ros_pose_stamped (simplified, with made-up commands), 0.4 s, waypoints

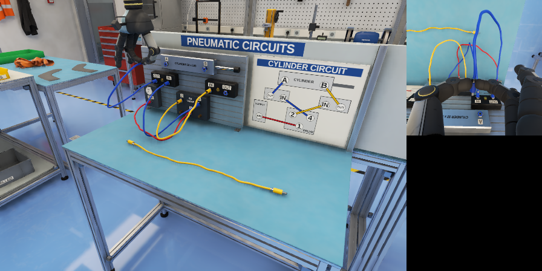R 710 -61 1081, 4 0 -100, 13 99 0, 4, tips 0 -16 157, 30 95 176, 0 11 159, -30 95 176. Base. Camera -16 -624 1268, 80 36 -48, 41 -91 -1
pose: {position: {x: 0.7100, y: -0.0613, z: 1.0809}, orientation: {x: 0.065, y: 0.998, z: -0.001, w: 0.022}}
gripper: {position: 0.0037}
thumb: {thumb_x: 0.0000, thumb_y: -0.0163, thumb_z: 0.1568}
index: {index_x: 0.0303, index_y: 0.0953, index_z: 0.1761}
middle: {middle_x: 0.0000, middle_y: 0.0108, middle_z: 0.1594}
ring: {ring_x: -0.0303, ring_y: 0.0952, ring_z: 0.1760}
base: {forward: 0.0000, left: 0.0000, turn_left: 0.000}

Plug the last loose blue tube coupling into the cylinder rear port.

pose: {position: {x: 0.8004, y: -0.0430, z: 1.0459}, orientation: {x: 0.057, y: 0.998, z: 0.002, w: 0.026}}
gripper: {position: 0.0000}
thumb: {thumb_x: 0.0000, thumb_y: 0.0072, thumb_z: 0.1410}
index: {index_x: 0.0303, index_y: 0.0953, index_z: 0.1760}
middle: {middle_x: 0.0000, middle_y: -0.0246, middle_z: 0.1309}
ring: {ring_x: -0.0303, ring_y: 0.0949, ring_z: 0.1762}
base: {forward: -0.0001, left: 0.0000, turn_left: 0.000}
